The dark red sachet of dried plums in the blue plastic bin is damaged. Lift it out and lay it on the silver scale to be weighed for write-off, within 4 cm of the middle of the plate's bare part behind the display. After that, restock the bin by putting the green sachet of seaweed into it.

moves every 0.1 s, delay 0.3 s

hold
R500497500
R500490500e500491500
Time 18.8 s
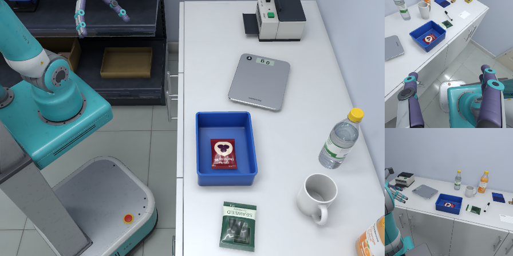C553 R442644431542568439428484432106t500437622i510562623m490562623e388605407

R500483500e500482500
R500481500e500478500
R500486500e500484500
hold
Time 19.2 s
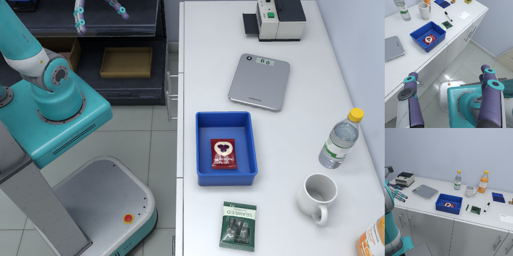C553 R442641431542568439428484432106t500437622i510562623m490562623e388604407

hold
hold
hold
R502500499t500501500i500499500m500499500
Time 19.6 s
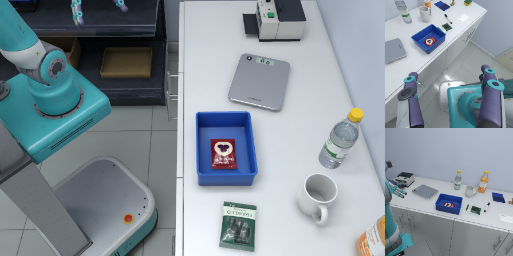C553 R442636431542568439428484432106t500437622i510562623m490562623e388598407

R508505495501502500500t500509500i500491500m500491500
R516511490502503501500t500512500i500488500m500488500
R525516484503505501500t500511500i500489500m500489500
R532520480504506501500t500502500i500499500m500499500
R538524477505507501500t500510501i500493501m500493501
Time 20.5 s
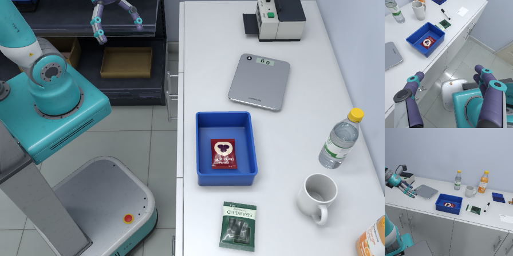C553 R454644424535571440423485438089t500448623i510552624m490552624e386597415

R542527474506508500500t500500499i500501500m500501500
R542527474505508500500t500496499
R542527474505508500500
R542527474505508500500
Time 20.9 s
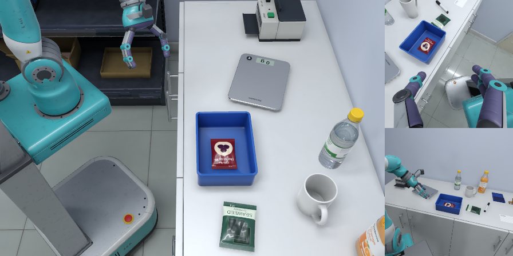C553 R473657412525577442416488448077t500454623i510546624m490546624e398595424

R542527474505508500500
R542527474505508500500
R542527474505508500500
R542528474505508499500
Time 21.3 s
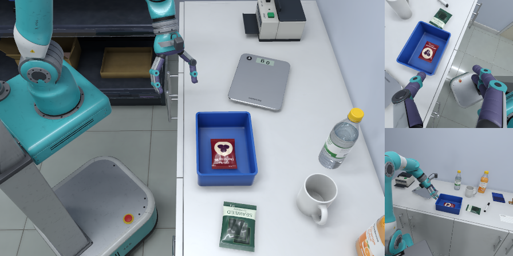C553 R489668402517582445410491458083t500451622i510548623m490548623e418599426

R540530476505507499500
R534530480504506499500
R526530484503505499500
R516524491
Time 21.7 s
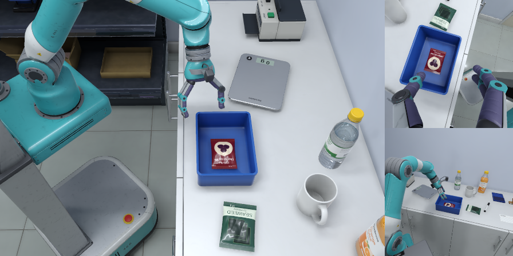C553 R504678392511586449406492467083t500450622i510548623m490548623e439608422

R508517496
R503511499500500500500
R501507499
hold
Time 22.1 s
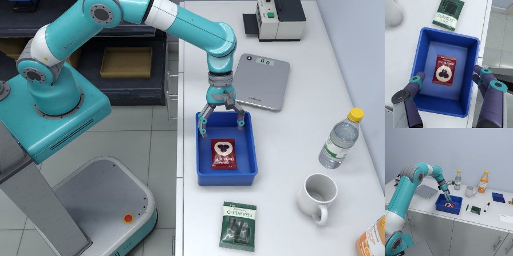C553 R517690385507588454403494475083t500450622i510548623m490548623e451620418

R500501500
hold
hold
R502508498
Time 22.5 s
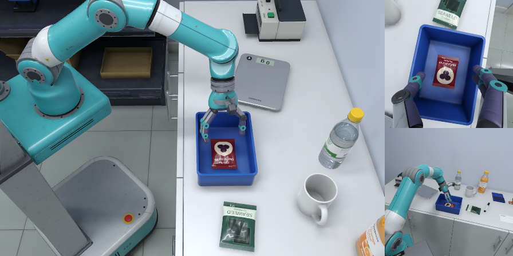C553 R518694384507588454403494475083t500450622i510548623m490548623e453622417

R504517497
R504528497
R503533498
R501533499
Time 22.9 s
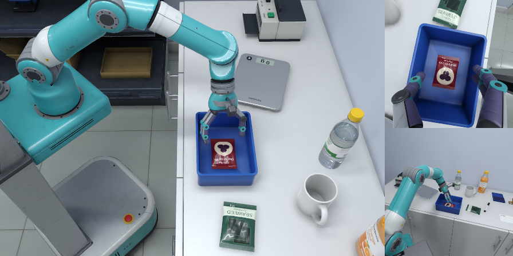C553 R519696384507588454403494475084t500450622i510548623m490548623e453622417

R500528499
R500520500
R500513500
R500508500
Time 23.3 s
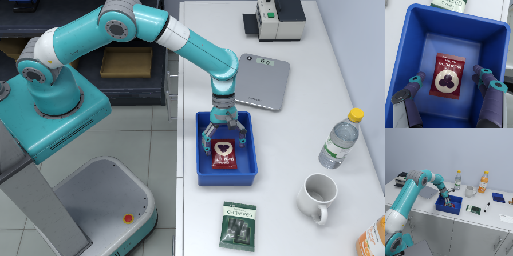C553 R520709383506588454403494475084t500450622i510548623m490548623e458628416

R500505500
R500503500
hold
hold
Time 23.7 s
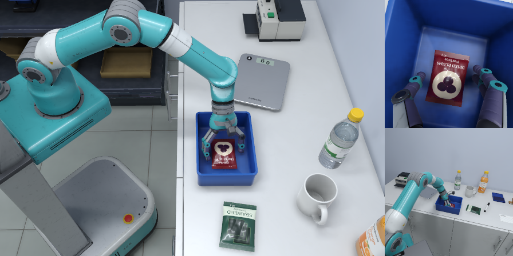C553 R520714383507588454403494475084t500450622i510548623m490548623e459631416

hold
R500499500500499500500t500511500i500492500m500492500
Rt500514500i500488500m500488500
R500500500500498501500i500488500m500488500
R500500500500498501500i500488500m500488500
R500500500500497501500i500488500m500488500
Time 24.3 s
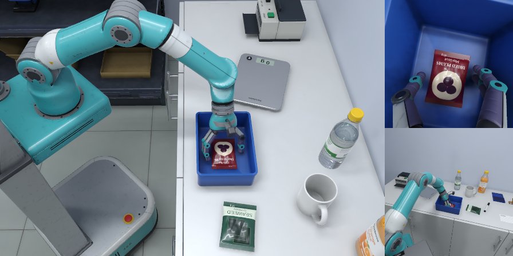C553 R520715383507588454403494475083t500451622i510548623m490548623e460631416

R500500500500497501500t500503500i500488500m500488500
R500500500499497502500t500505500i500495500m500495500
R500500500499497502500t500508500i500495500m500495500
R501500501500497502500t500501500i500498500m500498500
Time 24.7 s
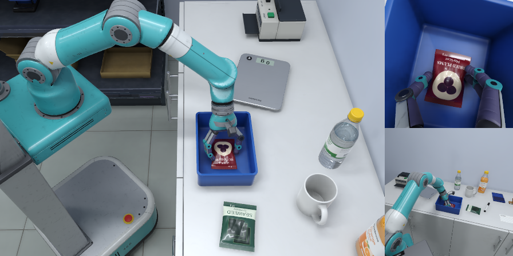C553 R520715383507588454404493472056t500463622i510533623m490534623e459631416

R500500500500497501500t500504499i500494499m500494499
R500500500500497501500t500505499i500494499m500493499
R500500500500497501500
Rt500506499i500495499m500494499
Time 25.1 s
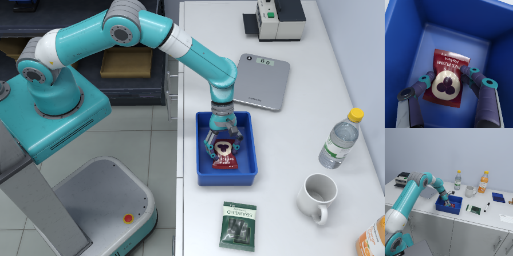C553 R520715383507588453406491468046t500467622i510527623m490529623e460631416

Rt500505499m500494499
Rt500505499i500496499
Rm500495499
R500499500t500504500i500497500
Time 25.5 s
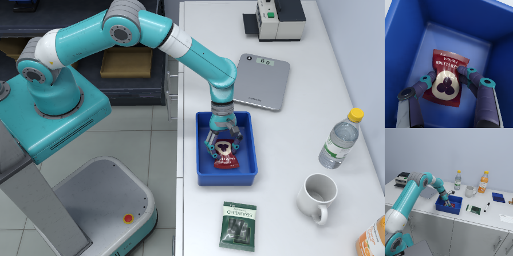C553 R520715383508588454407489464037t500471622i510521622m490524623e459631416

R500494500
R500489501t500502501i500499501m500497500
R500483501t500501500m500498500
R500477501
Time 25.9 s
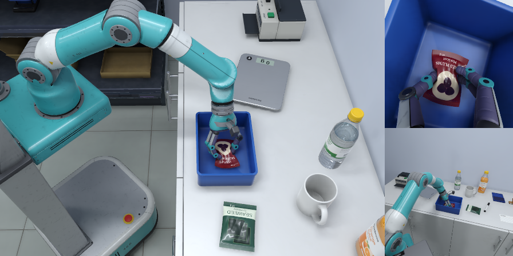C553 R520715383508588454407489464032t500473621i510518622m490521623e459631416

R500471501500500501500
R500468501t500501500m500498500
R500469501
R500474501t500500501
